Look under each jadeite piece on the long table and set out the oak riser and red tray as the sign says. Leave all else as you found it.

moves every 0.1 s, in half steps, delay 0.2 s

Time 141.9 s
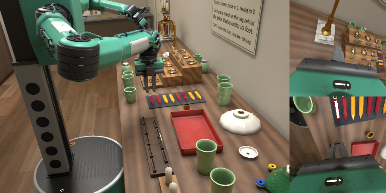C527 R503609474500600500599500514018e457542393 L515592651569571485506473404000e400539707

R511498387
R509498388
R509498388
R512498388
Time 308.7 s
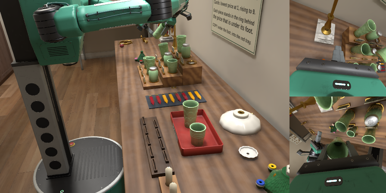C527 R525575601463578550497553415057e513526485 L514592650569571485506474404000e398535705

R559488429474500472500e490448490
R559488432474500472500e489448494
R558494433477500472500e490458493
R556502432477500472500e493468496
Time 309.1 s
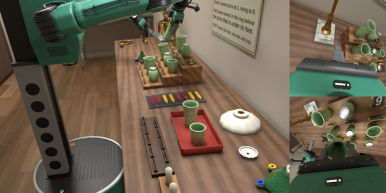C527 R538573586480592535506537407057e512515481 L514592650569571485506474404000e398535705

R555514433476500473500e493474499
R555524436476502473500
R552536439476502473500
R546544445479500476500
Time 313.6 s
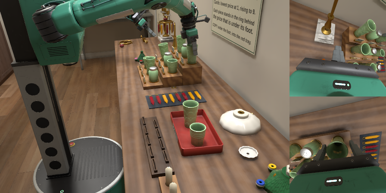C527 R561596561516599502514500401077e511513480 L513592650569571485506473404003e397536705

R466428461501502493500e478444451 L424488509500500500537
R446444435501504487500e473442425 L443492506
R437454421501506484500e467448411 L469494500
R434458418501506484503e460452413
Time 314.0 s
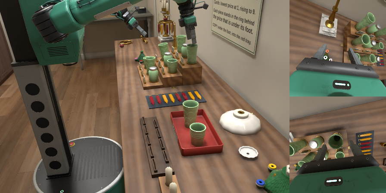C527 R557580557519598503513500401077e508503473 L497590653569571485507473404080e378537703

R433460423500504486500e457456415 L499500499
R432458424500504486500e453460417
R433458423501504484500e449466418
R434458421503504486500e446474418
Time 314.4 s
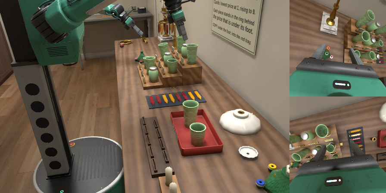C527 R544571541531595503510500400080e500492454 L493590653569571485506473404080e374537703

R444464434500504489500
R459474451500504492500
R477486472
hold
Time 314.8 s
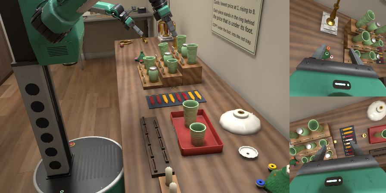C527 R531563526541591503507501400080e489486437 L493590653569571485506473404080e374537703

hold
hold
hold
hold
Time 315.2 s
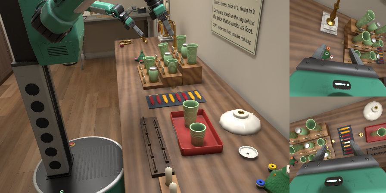C527 R529561523542591503506500400080e486485434 L494590653569571485507473404080e374537703

L497496497
L497496494
hold
hold
hold
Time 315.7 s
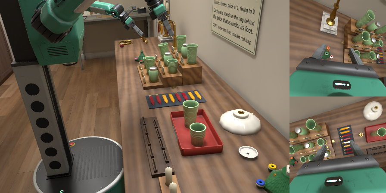C527 R529561523542591503506500400080e486485434 L493590653569571485507473404080e374537703

L513498479503500506497
L531498457506500511500
L549500436507500518500
L556502426509500523500
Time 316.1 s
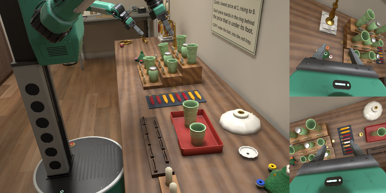C527 R528561523542591503506500400080e486485434 L495590650567573486507474404077e376537703

L559502420510500524500
L559500420510502524500e667472476
L558498419509502525500e664466462
L558498419509500525500
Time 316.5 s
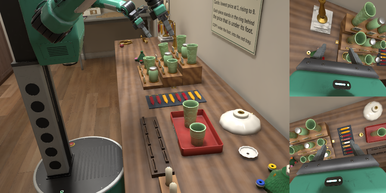C527 R529561523542591503506500400080e486485434 L507591635555583490511482402077e406534704

L556500420510500524500
L555502425509500523500
L542506440506500517500
L528512460504502513500
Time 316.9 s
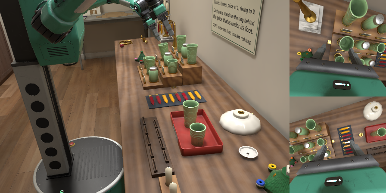C527 R529561523542591503506500400080e486485434 L522591617536593497513491401077e445527691

L513508482
L503502494
hold
hold
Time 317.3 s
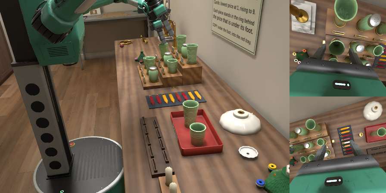C527 R529561523542591503506500400080e486485434 L526593612531595498513494401077e454526686

hold
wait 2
L499500501
hold
hold
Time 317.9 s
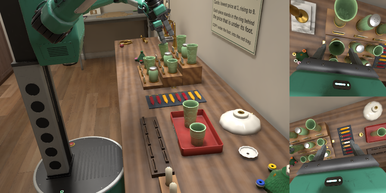C527 R529561523542591503506500400080e486485433 L526593612531595498512494401077e454527686

hold
L501514501503498500500
L504532501
L506544500e513516493
L504546499e511514494
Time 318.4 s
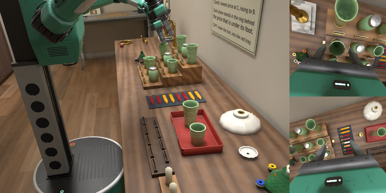C527 R529561523542591503506500400080e486485434 L526594612531595499513494401077e454527686

Re501500504 L503542497
L501536499
L501520499
hold
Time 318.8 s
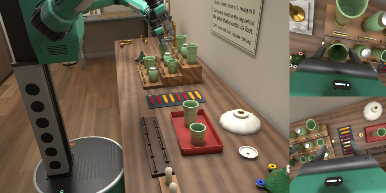C527 R529561523542591503506500400080e486484434 L527604612531595499513495401077e456531685

hold
L497498500500500500469
L497498500
hold
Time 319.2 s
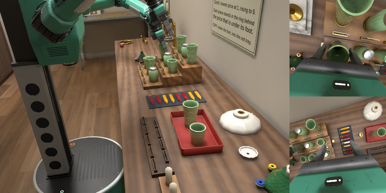C527 R529561523542591503506500400080e486485434 L528606612531595499513495401077e456533684

hold
hold
hold
L499490499503500506500
L500484497503500511500e518482484
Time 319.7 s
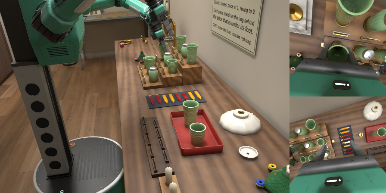C527 R529561523542591503506500400080e486485434 L528606612531595499513495401056e456533684

L501484496504500518500
L500490497504500521500
L499494499503500514500
hold
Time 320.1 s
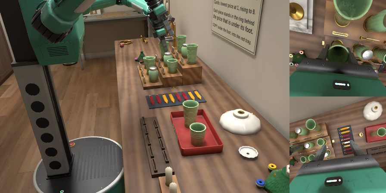C527 R529561523542591503506500400080e486485434 L528604612521598502514499401056e459530682

L497496500
hold
hold
L499502499
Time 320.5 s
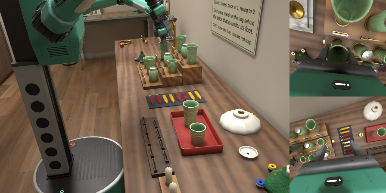C527 R529561523542591503506500400080e486485434 L528604612517598502514500401056e461529680

L499504501
L497506503
L497508500
L497510500
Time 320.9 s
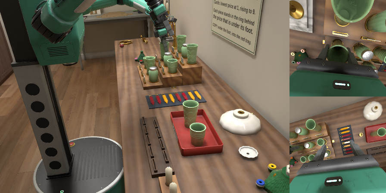C527 R529561523542591503506500400080e486485434 L528605612517598502514500401056e461529680

L499510499
hold
hold
L497496500
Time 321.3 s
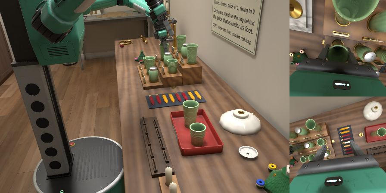C527 R529561523542591503506500400080e486485434 L528607612517598502514500401056e461531680

hold
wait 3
L499498499
L499498499500500500521
hold
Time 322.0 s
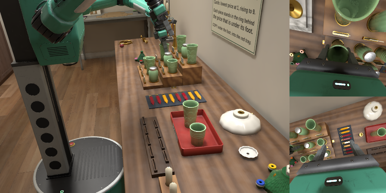C527 R529561523542591503506500400080e486485434 L528607612517598502514500401056e461531680

hold
hold
hold
hold
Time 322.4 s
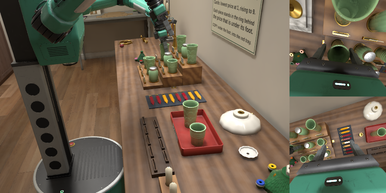C527 R529561523542591503506500400080e486485434 L528607612517598502514500401077e461531680

L497474500
L497448500
L493426501501500499500
L484422504
L459430516501496493500
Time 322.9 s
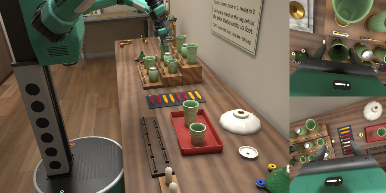C527 R529561523542591503506500400080e486485434 L528600612517598502514500401077e460527681

L431446527501494487500
L415456534504494484500
L411458536504492484503e422484544
L414458533503492486500
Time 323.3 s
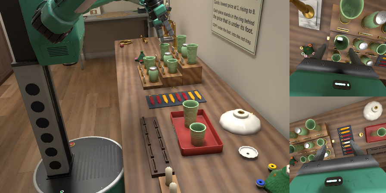C527 R529561523542591503506500400080e486485434 L520588615522597504516500401077e452523686

L417460530503492486500
L429466526503494489500
L446476520503496491500
L472486511501498496500
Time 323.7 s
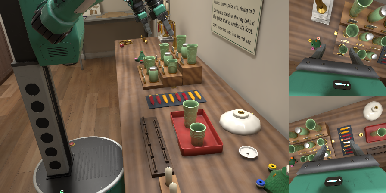C527 R529561523542591503506500400080e486485434 L503580622533594508521500402080e435521696

L490494501
hold
hold
hold
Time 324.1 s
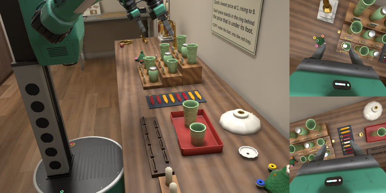C527 R529561523542591503506500400080e486485434 L495576625537593509523500403080e427522699

hold
hold
hold
hold
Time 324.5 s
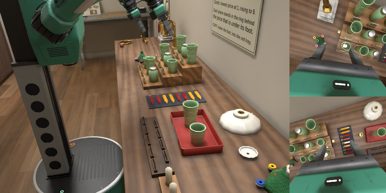C527 R529561523542591503506500400080e486485434 L495576625537593509523500403080e427522699

hold
hold
hold
hold
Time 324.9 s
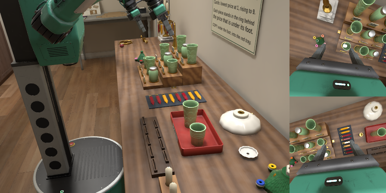C527 R529561523542591503506500400080e486485434 L496576625536593509523500403080e427522699

hold
hold
hold
hold
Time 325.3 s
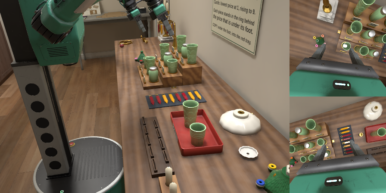C527 R529561523542591503506500400080e486485434 L495576625536593509523500403080e427522699

done
